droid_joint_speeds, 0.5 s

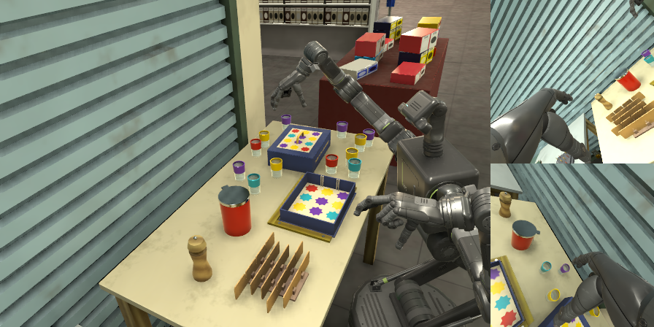R joints 141 39 -82 72 91 -102 33, 519 -253 391, 0 0 -100, 100 0 0, 96, tips 15 -12 123, 23 106 124, 6 106 125, -10 40 66, -21 39 60. L joints 82 80 -3 92 102 -90 -15, 390 472 385, 57 -13 -81, -70 44 -56, 96, tips 15 12 123, 23 -106 124, 6 -106 125, -10 -40 66, -21 -39 60. Torso joints 194. Base. Camera 658 1107 970, 4 -85 -52, -100 1 -8

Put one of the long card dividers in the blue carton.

[0.00, 0.00, 0.00, 0.00, 0.00, 0.00, 0.00, 0.00, 0.000, 0.000, 0.000, 0.000, 0.000, 0.000, 0.000, 0.000, 0.000, 0.000, 0.000, 0.000, 0.000, 0.000, 0.000, 0.57, -0.64, -0.88, -0.66, -0.01, 0.11, -0.27, 0.00, 0.000, 0.000, 0.000, 0.000, 0.000, 0.000, 0.000, 0.000, 0.000, 0.000, 0.000, 0.000, 0.000, 0.000, 0.000, 0.001, 0.000, 0.000, 0.000]
